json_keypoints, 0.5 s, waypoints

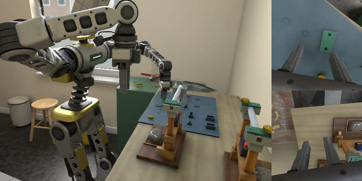R 404 -328 342, 0 0 -100, -20 98 0, 29. L 405 290 70, 0 0 -100, -38 92 0, 55. Base. Camera 620 -833 532, -32 88 -34, 94 34 2
{"right": {"points": [404.1, -327.6, 461.8, 409.1, -352.1, 341.8, 399.2, -303.9, 341.7]}, "left": {"points": [405.2, 290.4, 189.8, 390.7, 324.9, 69.7, 419.4, 255.2, 69.9]}, "base": [0.0, 0.0, 0.000]}

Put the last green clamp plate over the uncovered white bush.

{"right": {"points": [402.6, -328.8, 461.5, 407.8, -353.2, 341.5, 397.9, -305.0, 341.4]}, "left": {"points": [405.8, 288.9, 190.0, 391.2, 323.6, 70.0, 419.9, 253.9, 70.0]}, "base": [-8.8, -0.3, 0.054]}
